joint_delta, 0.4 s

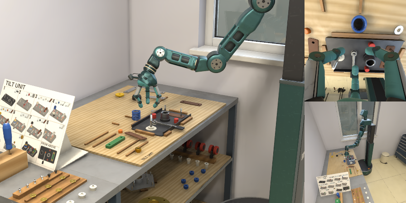R joints -29 28 78 23 -73 146, 503 281 891, -2 0 -100, -46 -89 1, 57, tips 0 -37 152, 31 18 153, -32 18 153. Torso joints 739. Base. Camera -613 2077 1629, 49 -81 -33, -85 -52 0

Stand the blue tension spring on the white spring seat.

R519572336389648659499t500500500i500500500m500501500 B500500500
